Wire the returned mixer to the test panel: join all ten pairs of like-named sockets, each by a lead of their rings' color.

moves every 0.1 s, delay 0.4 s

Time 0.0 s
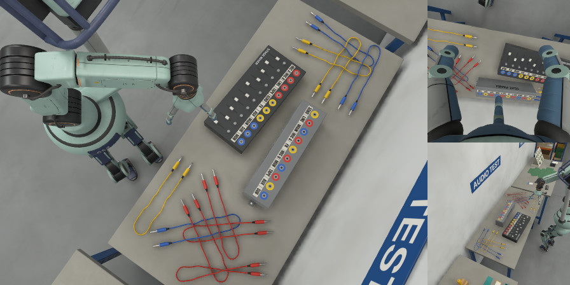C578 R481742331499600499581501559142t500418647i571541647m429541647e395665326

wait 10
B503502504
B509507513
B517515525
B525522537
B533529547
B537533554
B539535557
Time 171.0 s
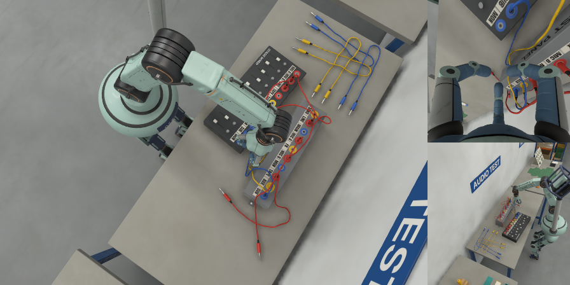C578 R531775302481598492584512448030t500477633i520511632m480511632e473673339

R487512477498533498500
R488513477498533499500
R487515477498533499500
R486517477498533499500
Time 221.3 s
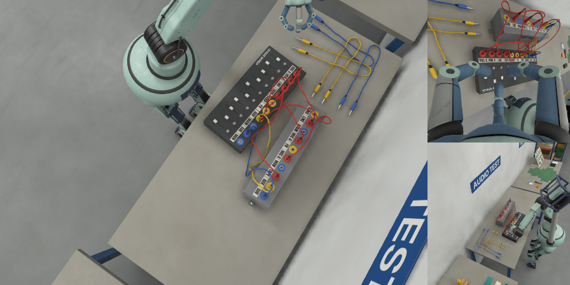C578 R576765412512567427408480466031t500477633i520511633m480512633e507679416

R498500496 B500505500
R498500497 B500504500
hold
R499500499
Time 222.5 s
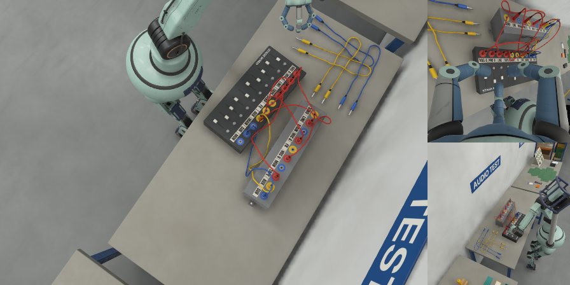C578 R576764413512567427408480467031t500477633i520511633m480512633e507677417

R514489498508526482500
R515498498508526482500
R515502498507526482500
R515503499507527482500
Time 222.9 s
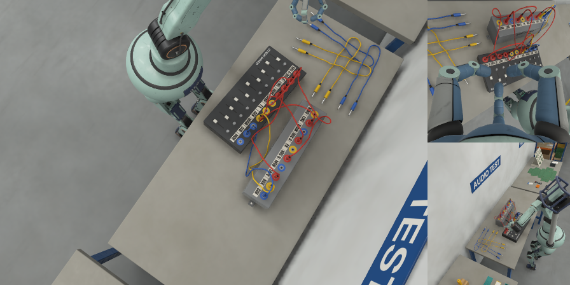C578 R581749412508572431401499488031t500477633i520511633m480512633e505675415

R515504498507528482500
R516504498506528483500
R516505498506528483500
R515505498506528484500
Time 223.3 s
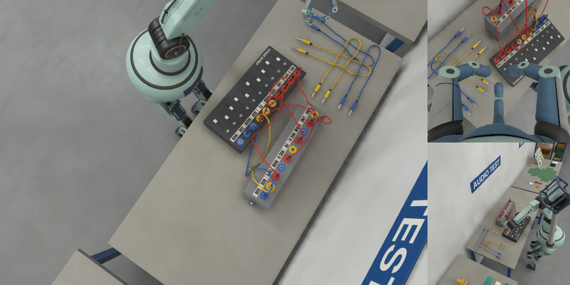C578 R587748412502578438408525529031t500477633i520511633m480512633e509677414

R515504498506528484500
R516504498506528485500
R516505498506529485500
R516505498506530486500
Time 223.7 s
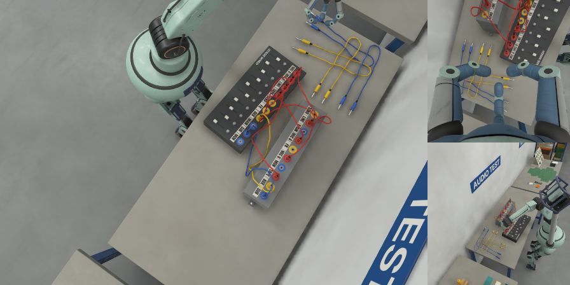C578 R594750411498584446438541566031t500477633i520511633m480512633e515681414

R515504497506530486500
R516504497506530487500
R516504497505530487500
R516505498505530488500
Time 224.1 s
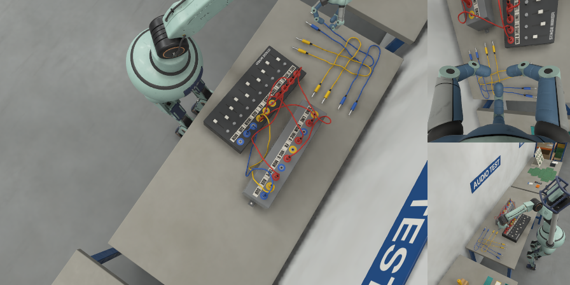C578 R601752411496589455482543588031t500477633i520511633m480512633e520685413

R516505498506530488500
R516504498506530489500
R516505497506531490500
R516505497506531490500
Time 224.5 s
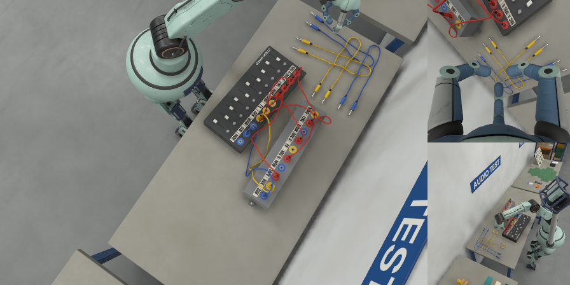C578 R608754410496594465532534588031t500477633i520511633m480512633e525689411

R516505498507532491500
R517504498507532491500
R517505497507531492500
R516505497507531493500
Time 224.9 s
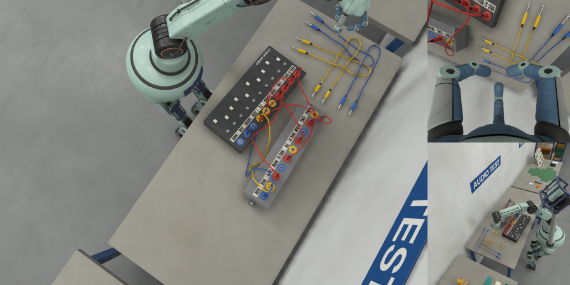C578 R615757410497597475573519566031t500477633i520511633m480512633e530694409

R516505497507531493500
R516505497507532494500
R516504497508532494500
R517505497509532495500
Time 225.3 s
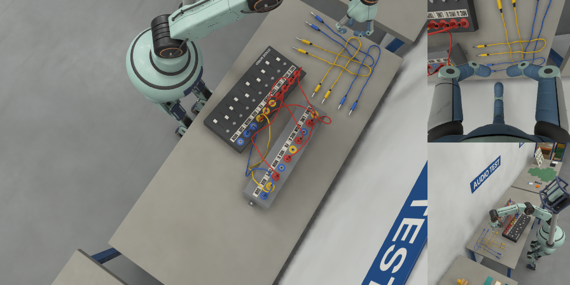C578 R622759409500599486597503525031t500477633i520511633m480512633e535700407

R517506497509532495500
R516509497509531496500
R516512497509531497500
R515518496509529498500
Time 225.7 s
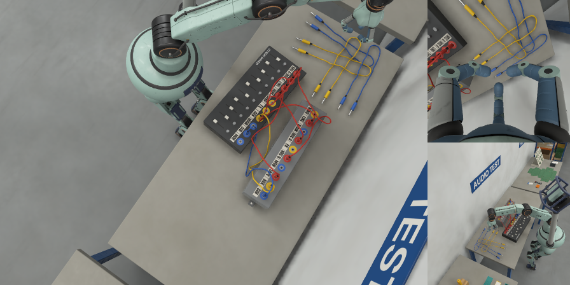C578 R629761408505600496597494476031t500477633i520511633m480512633e539706404

R513524497508526498500
R508526498505517498500
R503524499503508499500
R501514500
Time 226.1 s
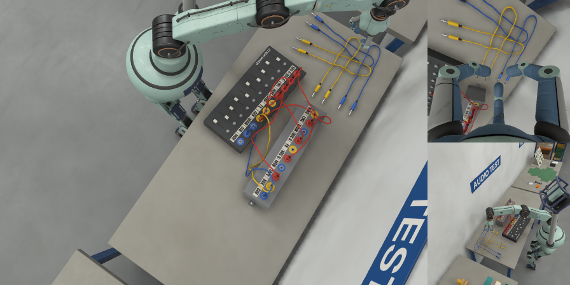C578 R636766407510599506575496434031t500477633i520511633m480512633e543712402

hold
hold
R499500500
hold
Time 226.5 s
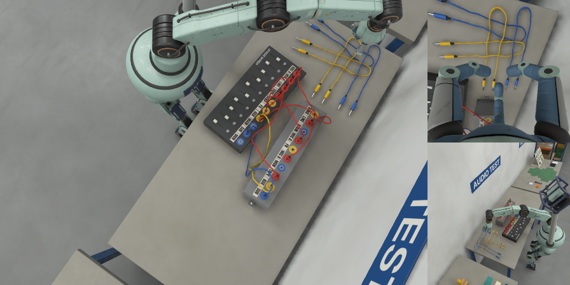C578 R639776406513599510559500419031t500477633i520511633m480512633e544714399

hold
hold
B500502500
B500506500
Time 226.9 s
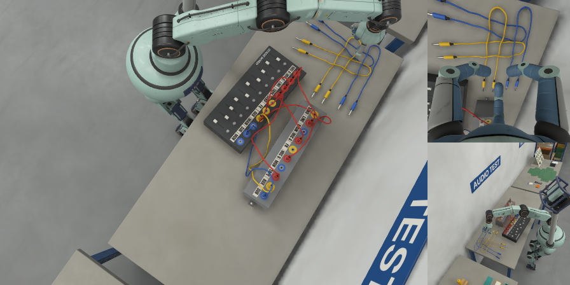C578 R639776407514599510559500419031t500477633i520511633m480512633e544714399

B500511500
B500515500
B500519500
B500523500
B500526500
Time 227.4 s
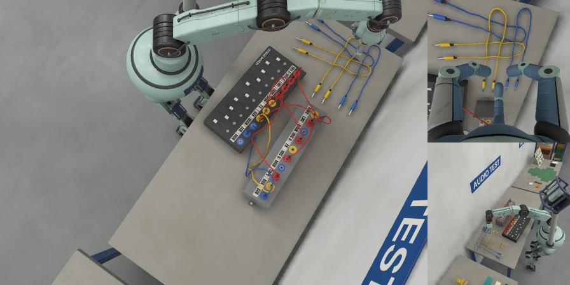C578 R640776408514599510559500419031t500477633i520511633m480512633e544714400

B500529500
B500532500
B500534500
B500536500
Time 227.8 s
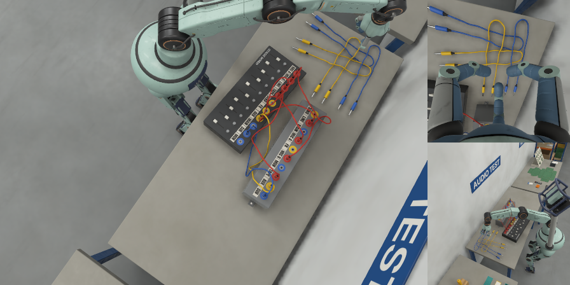C578 R645776415514599510559500419031t500477633i520511633m480512633e548714407

B500537500
B500538500
B500538500
B500537500
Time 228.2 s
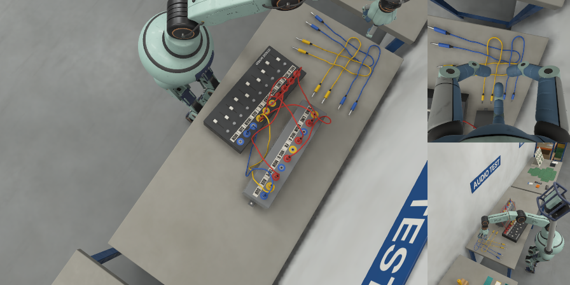C578 R652776427514599510559500419031t500477633i520511633m480512633e556714418

B500536500
B500535500
B500533500
B500531500
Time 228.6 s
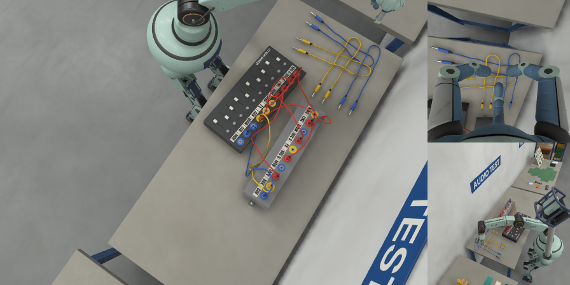C578 R661776441514599510559500419031t500477633i520511633m480512633e565714432

B500528500
B500525500
B500522500
B500518500
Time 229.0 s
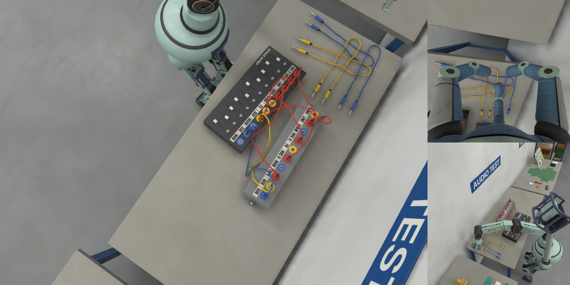C578 R670776454514599510559500419031t500477633i520511633m480512633e573714445

B500514500
B500509500
B500505500
hold
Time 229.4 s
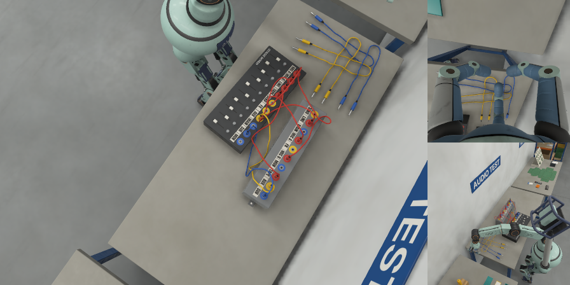C578 R675776463514599510559500419031t500477633i520511633m480512633e579714455

hold
R498487493499499501500
R495477484498499502500
R489486466496497503500
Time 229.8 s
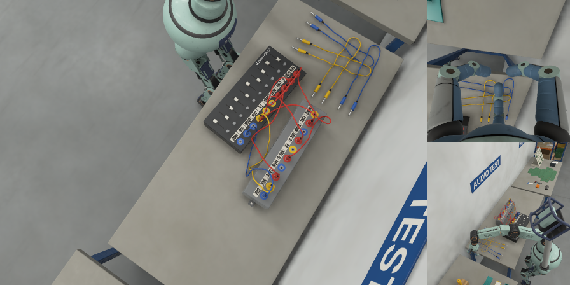C578 R677776466514599510559500419031t500477633i520511633m480512633e582714458

R483503449495495505500
R479514441494495506500
R478521442494495506500
R478522444495495505500
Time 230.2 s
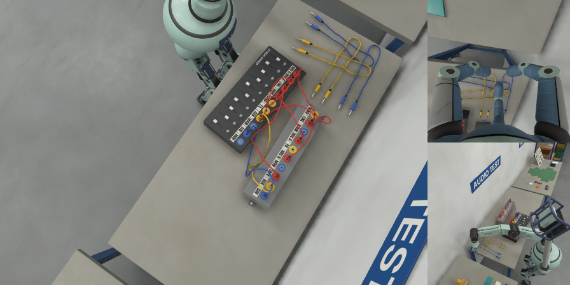C578 R676770461512599508560499420031t500477633i520511633m480512633e582714457

R478522444495495505500
R477523443495494505500
R477523443496494505500
R477522443496495505500
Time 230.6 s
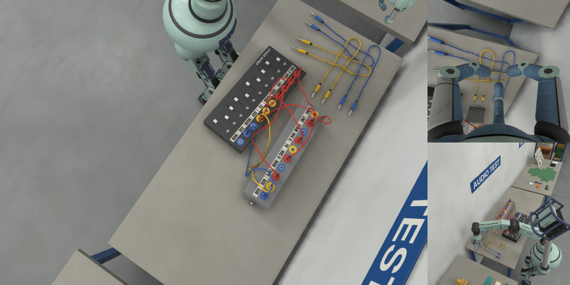C578 R667777435503600501567498425031t500477633i520511633m480512633e579710448

R478522444495495504500
R477523443495494504500
R477523443496494503500
R476523443496494503500
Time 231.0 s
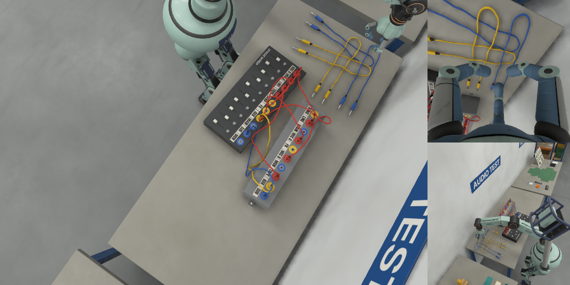C578 R657787410496600495573499432031t500477633i520511633m480512633e576710438

R477523445496494503500
R479525451496495503500
R482527460497496503500
R487526474498497502500
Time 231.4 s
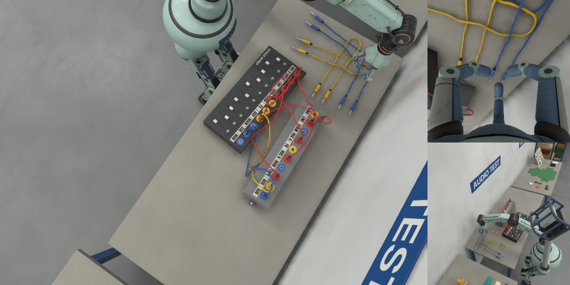C578 R647797385492599488579499438031t500477633i520511633m480512633e575713427

R494522488
R498513496
R500504499
hold
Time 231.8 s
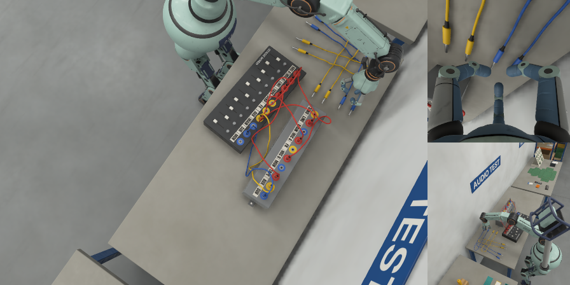C578 R638808365488598484583501444031t500477633i520511633m480512633e573720417

hold
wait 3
R500500501
hold
hold
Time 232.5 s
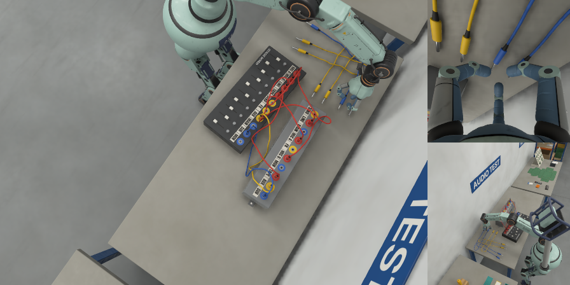C578 R637813363488598483583500445031t500477633i520511633m480512633e574723415

hold
R503507503496498500500
R505515506492497499500
R505520506492498499500
R503521504494499499500
R501519502
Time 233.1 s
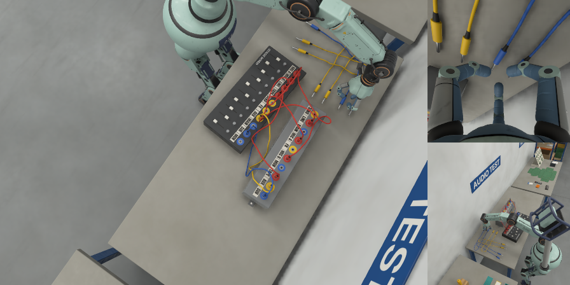C578 R637813363488598482583500445031t500477633i520511633m480512633e574723416

R500513501
R500508500
hold
Ri501501502
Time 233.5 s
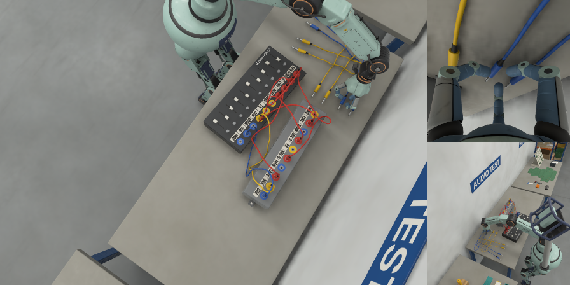C578 R639822365490596472585493448031t500477633i520511633m480512633e575723419

hold
Rt500505500i498499502m504497500
hold
Rt500505500i498498502m504497500
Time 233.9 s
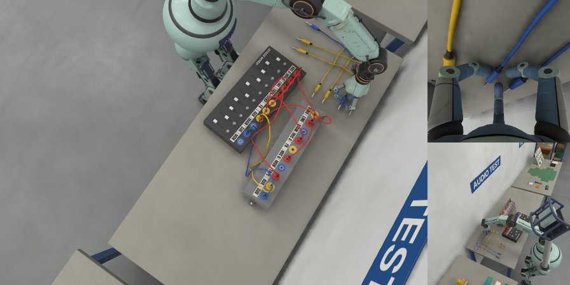C578 R639824365491596472585493448030t500477633i519511631m480512633e576725419

Rt500504500i498498502m505498500
Rt500499500i498498502m505498500
Ri502501502m505497500
Ri503501501m505497499
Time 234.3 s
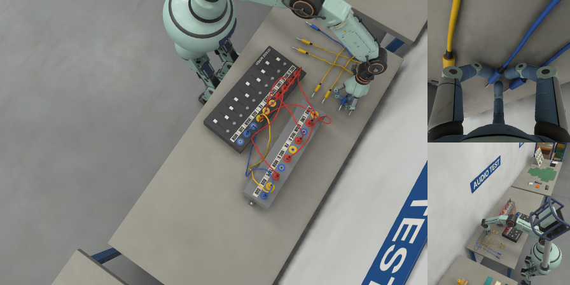C578 R639824365491596472585493448022t500481633i516510631m483509633e576725419

Rm505497499
Rt500501500i501500501m501499499
Rt500507497i493495497m507495494
Rt500513493i486491491m514491488
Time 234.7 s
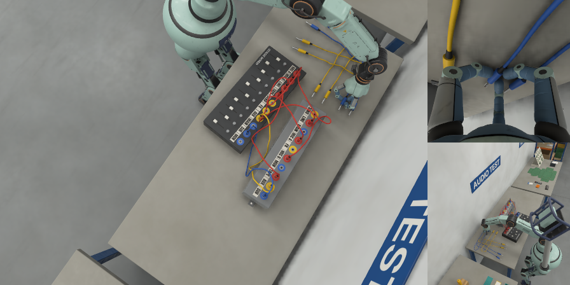C578 R639824365491596472585493448018t500481633i514509631m488508633e576725419

Rt500516489i483489486m518488482
R500501500t500515490i487490489m513487485
R500501500t500512493i491492493m508488491
R500502500t500512494m507488492
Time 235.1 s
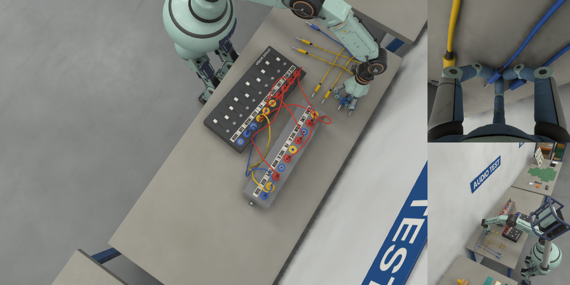C578 R639824365491596472585493448013t500482632i512508630m492507632e576725419

R500503500
Rt500513493i489490491m508486490
Rt500515491i488489488m510485487
Ri487489487m511484486
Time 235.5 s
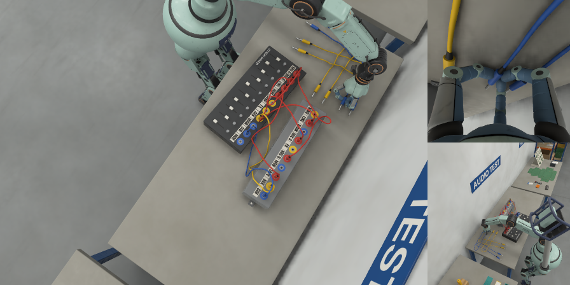C578 R639824365491596472585493448008t500483631i509507629m496507630e576725419

hold
hold
hold
R500488499500500500500m510484487
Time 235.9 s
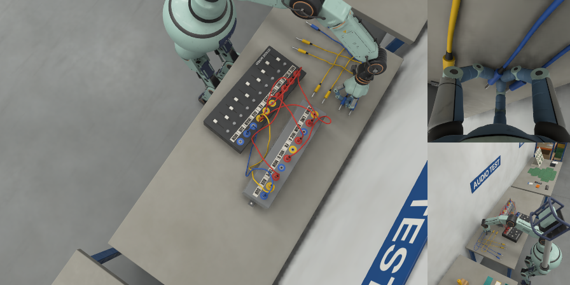C578 R639824365491596472585493448008t500483631i508507630m496507631e576725419

R500471496501501499500
R500454491504504494500t500514492i489490489m507484489
R500445485508507490500t500511494i492492493m503486493
R499441478511509485500t500512494i491491492m504485492
R498444473513510481500t500515491i490490490m506484490
R492445468513511479500t500517489i488489487m508483487
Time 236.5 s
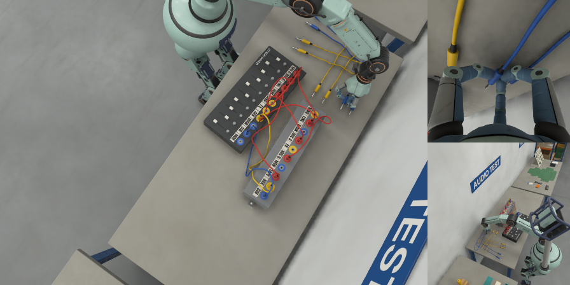C578 R639819364492596473585492447008t500483631i509507630m497507631e575722419

R483450467513510480500m509483486
R474455465513511481500t500514491i489490488m507483488
R467461463513512481500t500515491
R461468463512512481500t500516490i488489487m508482487
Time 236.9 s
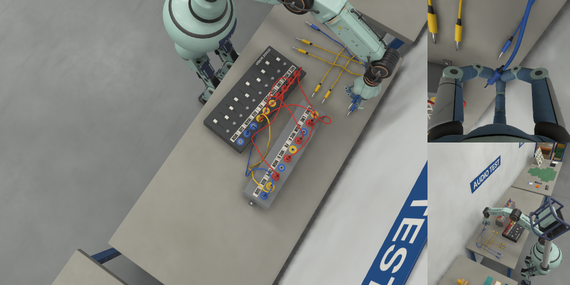C578 R640794356510599488574484435008t500483632i509507630m496507631e565710413

R456472463511513481500t500514491i489490489m506483489
R454477464511513482500t500514492i490490490m505483490
R453480463510514482500t500511494i493492493m502485493
R451485462509515481500t500512493i492491491m503484492
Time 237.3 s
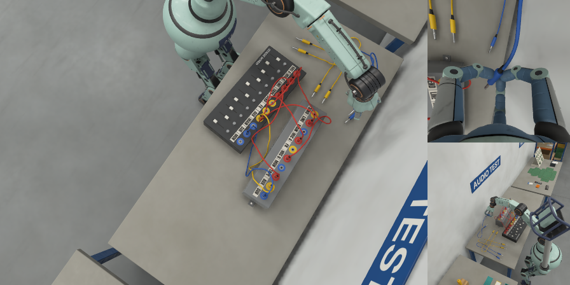C578 R630774341537593503556479420008t500483631i509507630m496506631e550702404

R451489462508516480500i493492492m502485493
R451494463507516480500t500513492
R451499462506517480500i494491492
R451506463506517481500
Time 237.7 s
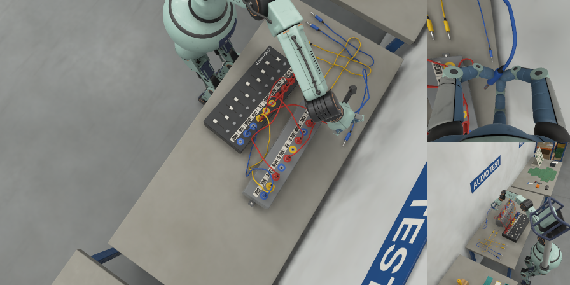C578 R611763325562578506533481407008t500483632i508507630m496506631e535697397

R451513464505518481500i493491491m503485492
R454522466504518483500t500513493i494491492m502486493
R458530470503516485500t500514492i492490491m504485491
R468538479502512489500t500516490i490489489m506484489
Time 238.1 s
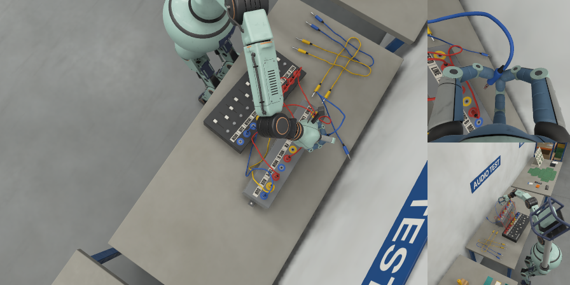C578 R591759308583556496504487401008t500483632i508507630m496506632e521697391

R480542487501508494500t500514492i492490491m503484491
R491537494501504497500t500513494i490493492m511490489
R496528499
R499515500500501500500
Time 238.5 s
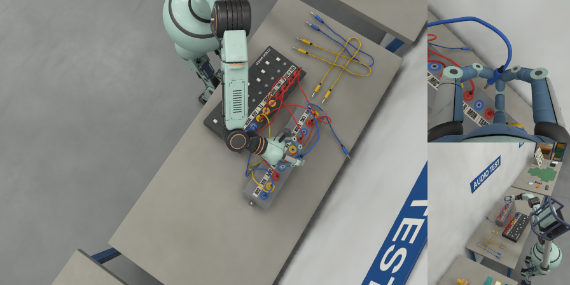C578 R571768293591534477476496403008t500483632i508506630m496506632e511704383

R500505500
hold
Rt500513493i489491491
hold
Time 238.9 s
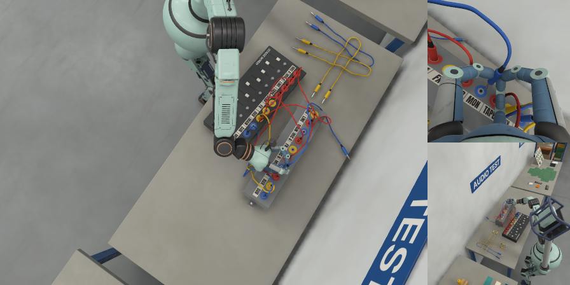C578 R565783289591529470469499405008t500483632i509507631m496507632e509713377

hold
hold
hold
hold
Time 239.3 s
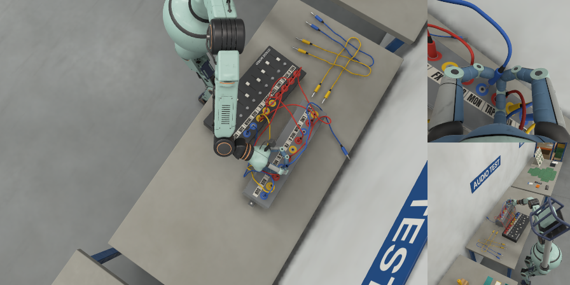C578 R565784289591529470468499405008t500484632i509507631m497507632e509714377

R501502501
R502504503499500500500
R502504503
R502504503
R502505502
